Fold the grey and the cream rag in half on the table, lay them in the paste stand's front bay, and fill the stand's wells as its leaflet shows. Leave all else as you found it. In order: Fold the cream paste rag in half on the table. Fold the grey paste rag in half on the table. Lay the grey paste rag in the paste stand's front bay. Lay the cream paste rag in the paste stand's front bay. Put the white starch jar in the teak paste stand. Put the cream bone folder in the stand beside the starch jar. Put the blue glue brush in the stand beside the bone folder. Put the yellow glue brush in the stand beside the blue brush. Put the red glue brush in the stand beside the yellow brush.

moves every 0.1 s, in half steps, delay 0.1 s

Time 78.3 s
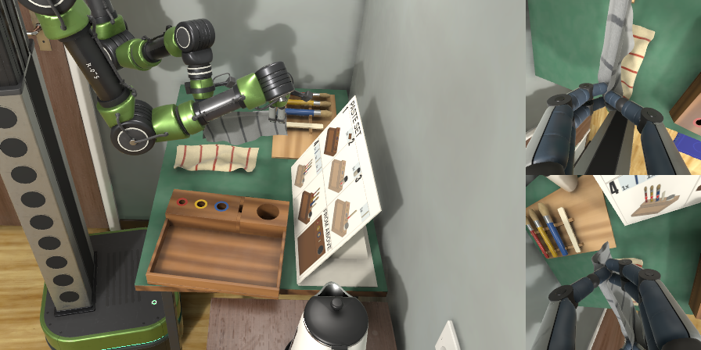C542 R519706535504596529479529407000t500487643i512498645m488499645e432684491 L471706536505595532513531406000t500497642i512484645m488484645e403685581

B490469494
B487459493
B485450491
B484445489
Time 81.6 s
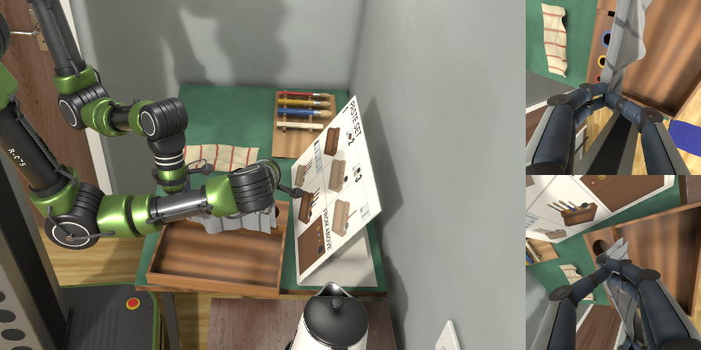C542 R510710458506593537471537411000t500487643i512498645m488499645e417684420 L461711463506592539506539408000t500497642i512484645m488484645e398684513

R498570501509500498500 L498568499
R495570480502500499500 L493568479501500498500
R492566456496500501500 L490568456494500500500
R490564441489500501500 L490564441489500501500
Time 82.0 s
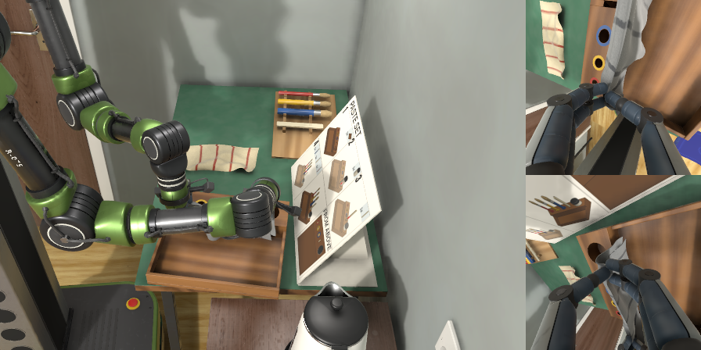C542 R510723458506590544472544415000t500488642i512498645m488499645e415685420 L462723464506588546506546411000t500497642i512484645m488484645e397684513

R490562433485500502500 L490562433483500501500
R490562431479500502500 L488560430479500502500
R490560431477502502500 L488560430477500502500
R490558433474500503500 L488558432474500503500
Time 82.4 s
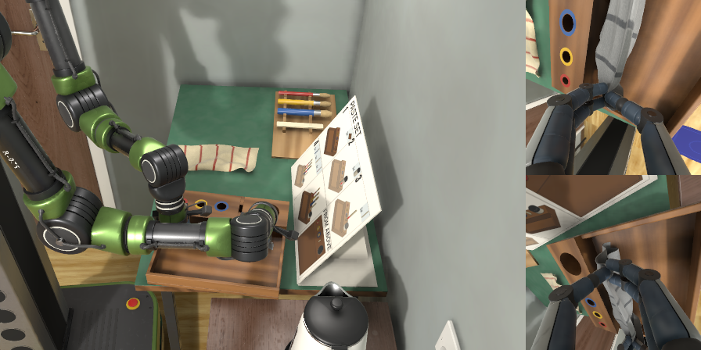C542 R508734448505592538471538412000t500487643i512498645m488499645e414685418 L460734453505591540506540408000t500497642i512484645m488484645e398684510

R490552439477500502500 L490552439477500502500
R492544448481500503500 L492544448479500502500t500486491
R494526463485500502500t500510496i500494496m500494496 L493526465483500501500t500494495i500509497m500511496
R496508478t500500501i500510500m500509500 L495508480t500511501i500502500m500502499
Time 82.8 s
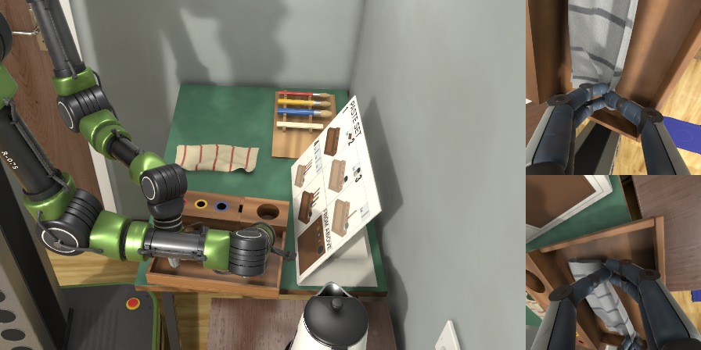C542 R507743437503596526471526408000t500487643i512498645m488499645e415685417 L459743443503596529505529404000t500497642i512484645m488484645e399683508

R496496491494500500500t500492503i500520502m500519502 L496496491492500500500t500522504i500496502m500497502
R497490495494500500500t500490503i500521502m500520502 L497490495t500524504i500494502m500495502
R497488497 L497490495496500501500t500517503i500494502
R497490495496500501500t500496501i500516502 L497490495496500501500
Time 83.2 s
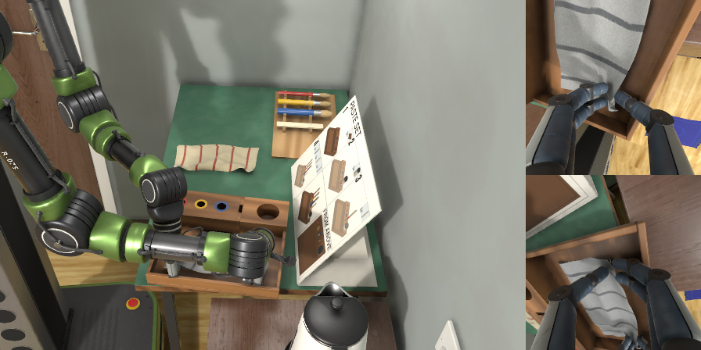C542 R507744434503598522471522407011t500482645i512509645m488513646e415685417 L458744440503597524505524403013t500513644i512483646m488483646e399683508

Rt500499500i500514501 Lt500508502i500499500
Ri500514501m500504500 L498496493498500499500t500508502
Ri500515502
Ri500515503 Lt500508501
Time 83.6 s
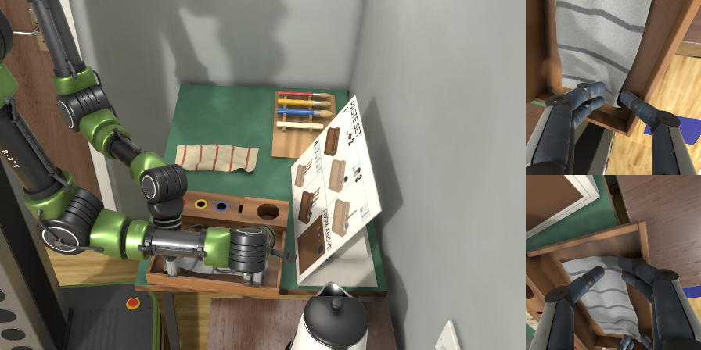C542 R507742434502598520471520406021t500479645i512515644m488519646e415685417 L458743440502598522505522402021t500518645i512480647m488480647e398683509

Ri500515503m500503501 L499500498t500508501
Ri500514503
R496494501498500501500t500499500i500515503m500503501 L499490502498500501500t500509502i500499500m500499500
R496472505489500501500i500515503 L500470508491500502500t500509502
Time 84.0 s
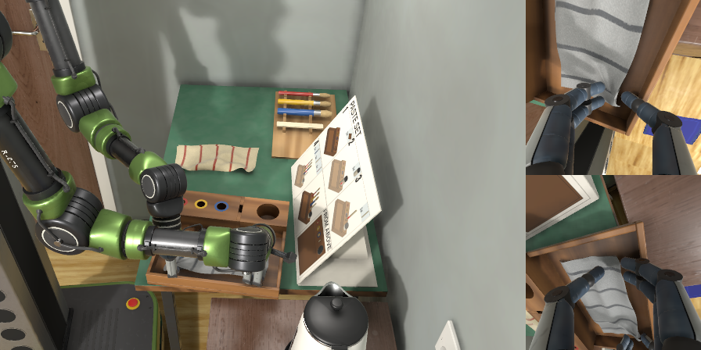C542 R507742434503598519471519406024t500479645i512518645m488521646e415685417 L458743439503598521505521402023t500520645i512480647m488480647e398683509

R499448512482500503500i500515503m500501500 L500448515485500502500t500508502
R500428521479500502500i500510502m500499500 L500432523481500501500t500503501
R500422544481500503500i500496500 L497426539481498501500t500496499
R497428576484498500500i500490498m500498499 L497426563484498500500t500494499
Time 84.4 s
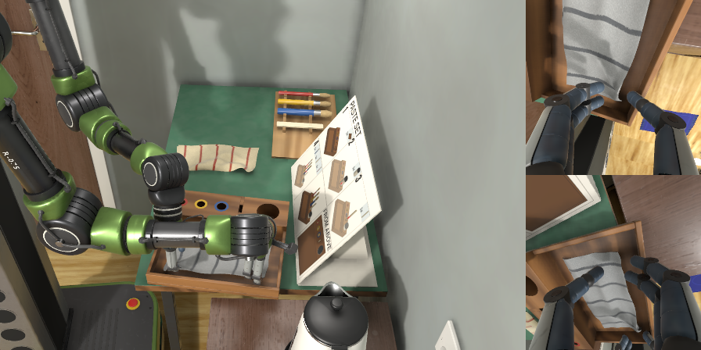C542 R507736435501599511471511405033t500478645i512533648m488523647e415685418 L459736441502599515505514401032t500529647i512479647m488480647e397685512

R496444605488496499500i500489498 L494438590488498499500
R492464624493494496500i500492499 L491456612492498498500
R489482634495494496500 L490476624494496498500
R488496638i500498500 L488490632497496497500
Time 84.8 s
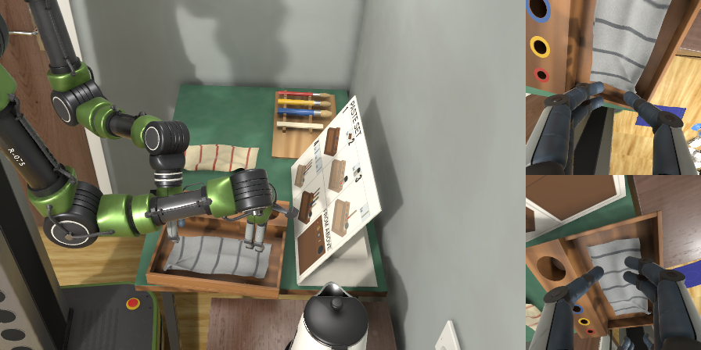C542 R507726449502600503472504404027t500478645i512523647m488521646e416685422 L458726453502600506506506400027t500523646i512479647m488479647e390687521

R488504640497496497500 L487502634497496497500
R486510637497496495500 L487508634499496496500
R486514637497494495500 L486514633499496496500
R484518637 L486516633501496496500
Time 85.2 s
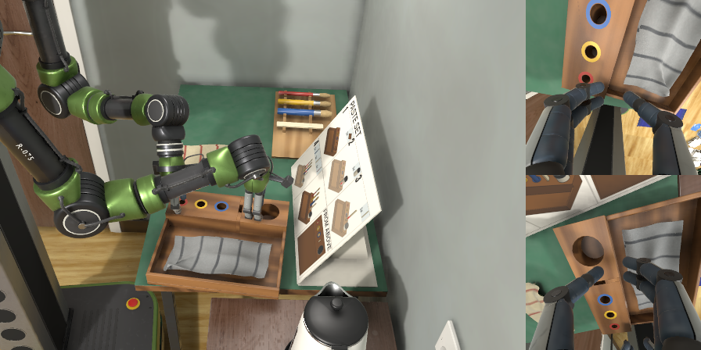C542 R505726471503600501475501403026t500478645i512521647m488521646e418684428 L457725474504600503508503400026t500523646i512479647m488479647e379688530

R484518639499496496500 L484520631501496496500
R483520636499496496500 L482520630501494496500
R481520636497496495500 L482522630501494496500
R479522635497496495500 L480522629499494496500
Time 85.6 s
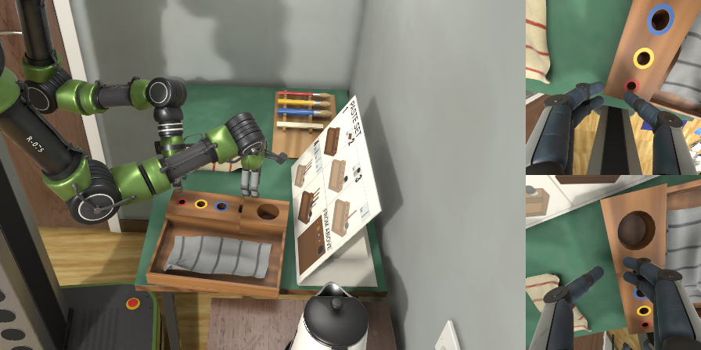C542 R503730493505600499477500403026t500478645i512521647m488521646e421682436 L455728496506600503511502401026t500523646i512479647m488479647e367687533

R479520635498496493500 L480524629501494496500
R479520633500496494500 L479524627501494496500
R481518619500496494500 L481522613501494496500
R483514597 L484518593501496496500
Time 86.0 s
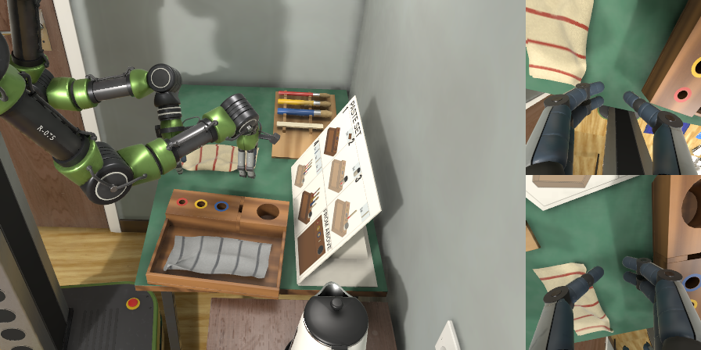C542 R501733516508600497480499402026t500478645i512521647m488521646e425678446 L452732517508600502514501401026t500523646i512479647m488479647e359685529

R487510567 L489512563
R492504537 L493506533
L496502513
hold
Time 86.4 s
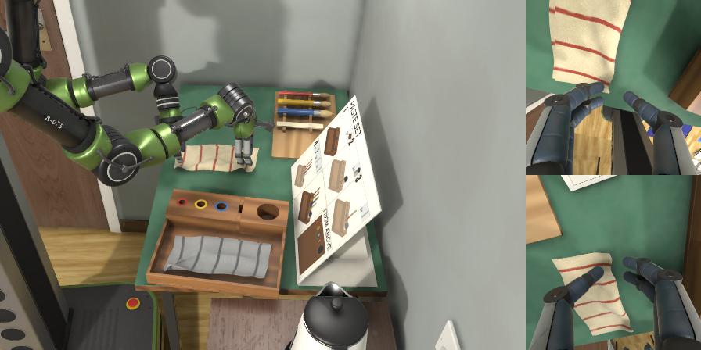C542 R499735529509600497481499402026t500478645i512521647m488521646e427674454 L450735530510600502516500401026t500523646i512479647m488479647e358685524

hold
hold
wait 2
R499498498
hold
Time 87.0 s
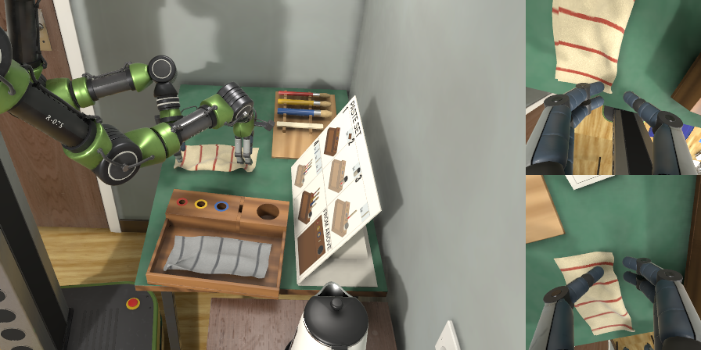C542 R499735530509600497481499402026t500478645i512521647m488521646e427674454 L450735530510600503516501401026t500523646i512479647m488479647e358685524

hold
R504516501501492504500 L501516504501506504500
R509536507503486511500 L504536509499512510500
R513556512504484516500 L506556514500516515500
R513564512504484516500 L508566515500516516500
R509562507 L506564510499512512500
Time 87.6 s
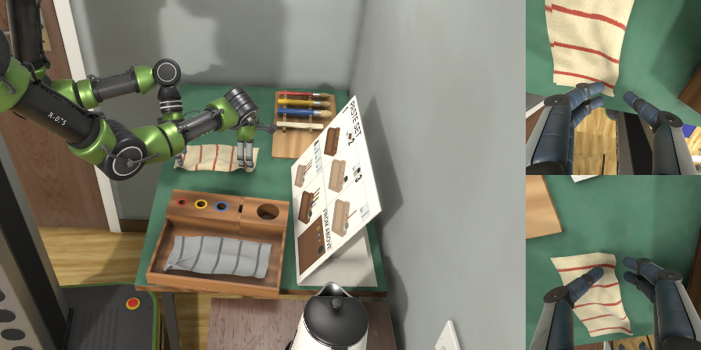C542 R499739530506600498485499401026t500478645i512521647m488521646e431671456 L450738531507600502512502401026t500523646i512479647m488479647e362686525

R503554503503494505500 L501556504
R498536499 L498536499
hold
L497506497
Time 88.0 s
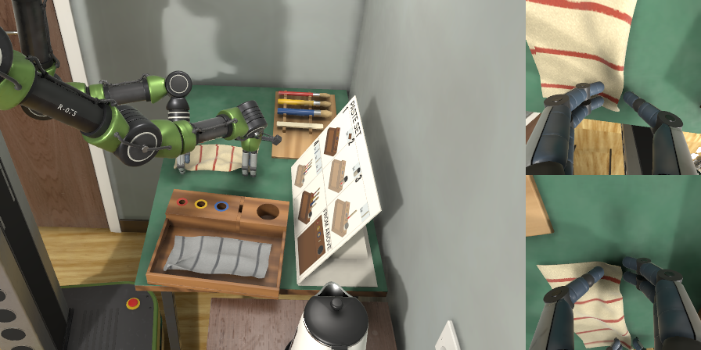C542 R501749532500600500491500400025t500479645i512521647m488521646e438666460 L451749533500600501506501400026t500523646i512479647m488480647e367687526

hold
R497508495t500498501
L498504499500500500500
Rt500503501i500495500m500496500 Lt500494500i500505500m500504500
hold
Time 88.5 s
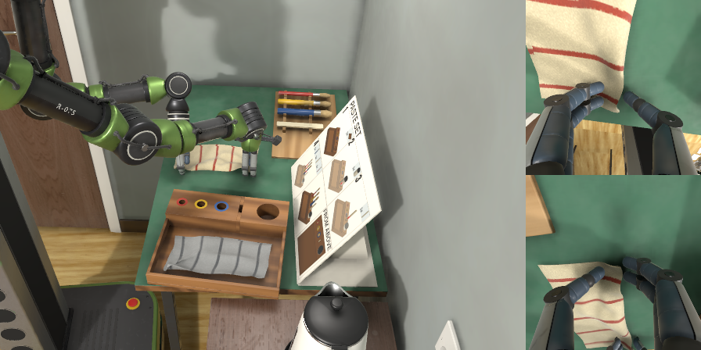C542 R501749532501600501491501400025t500479645i512521647m488521646e438665460 L451749533500600502505502400026t500523646i512479647m488479646e367687526

Ri500494500 Li500505500m500504500
Rt500499501i500494500m500496501 Lt500493499i500505500m500505500
Rt500498500i500494499m500496500 Lt500494499i500505500
Ri500494500m500496500 Lt500494500i500506500m500505500
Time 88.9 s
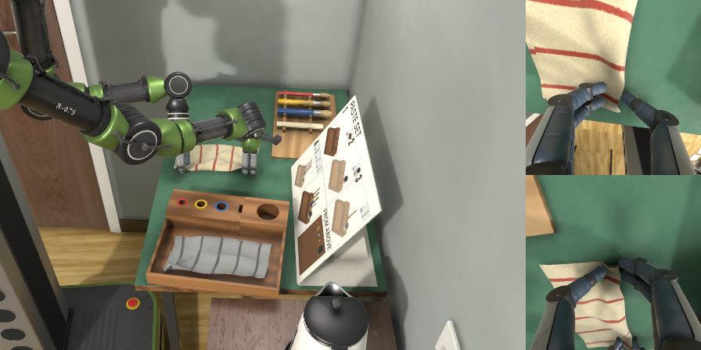C542 R501749533501600501491501400018t500481645i512516647m488517646e438665461 L451749533500600502505502400018t500517646i512483647m488481646e367687526

Ri500495500m500494500 Lt500495500i500506500m500499500
Ri500495500 Lt500495500i500506499m500499500
Rt500498501i500495500m500495500 Lt500495500i500501499
Ri500495500m500494500 L497506495t500495500
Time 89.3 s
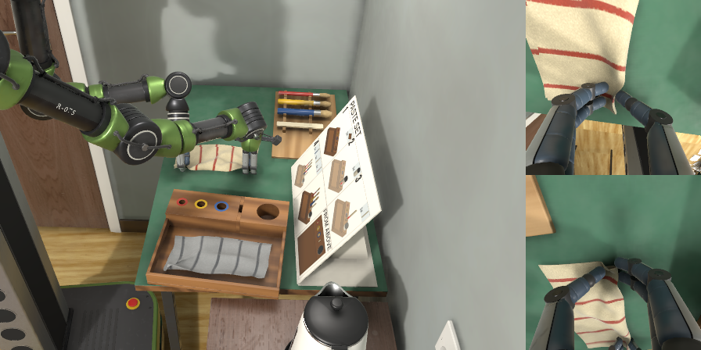C542 R501749532501600501491501400014t500480645i512509647m488512647e438665460 L451749534501600502506502400010t500511646i512485647m488482646e367687526

Ri500495500 Lt500495500
Ri500494500m500494500 Lt500495500
Rm500493499 Lt500494500
Ri500496499m500493499 Lt500492496i500507498m500506499
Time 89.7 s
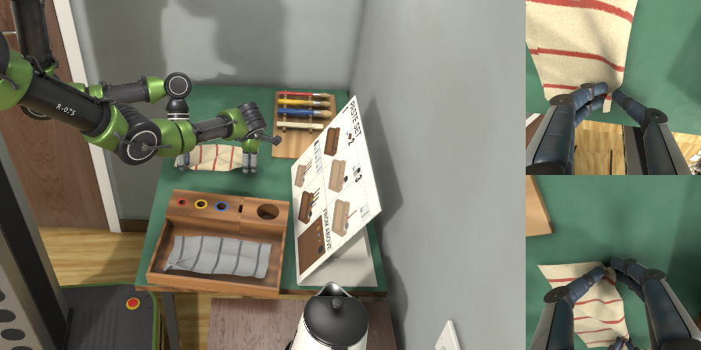C542 R501749532501600501491501400012t500478645i512504647m488510648e438665460 L451749533501600502505502400006t500506646i512484647m488481646e367687526

Rm500492499 Lt500484491i500514495m500514496
Rm500493499 Lt500479486i500519492m500520493
Rt500503499i500496498m500496498
Rt500512496i500490496m500490495
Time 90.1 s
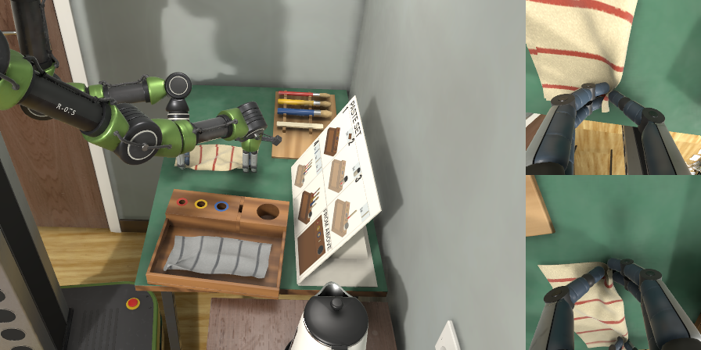C542 R501749532500600501491501400007t500479645i512501646m488505647e438665460 L451749533500600502505502400000t500502644i512486646m488482646e367687526

Rt500521492i500484492m500484491
Rt500521491i500485492m500484491
Rm500485492
hold
